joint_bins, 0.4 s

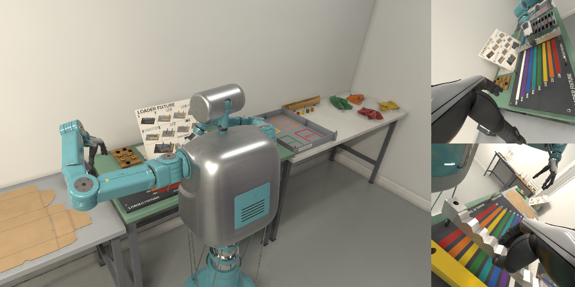R joints 77 38 -72 113 88 -65 -21, 417 -49 79, 1 0 -100, -1 100 0, 16, tips 15 30 124, 23 61 125, 7 61 126. L joints 91 95 -62 109 115 -76 -29, 401 418 228, 0 0 -100, -71 71 0, 96, tips 15 12 123, 21 -106 124, 4 -106 125. Torso joints 274. Base. Camera -765 658 970, 69 -51 -50, -57 -82 5

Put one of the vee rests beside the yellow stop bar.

126 128 127 127 127 129 127 3 128 128 128 128 128 128 128 128 128 128 128 128 128 128 128 128 255 128 128 128 128 128 128 128 128 128 128 128 128 128
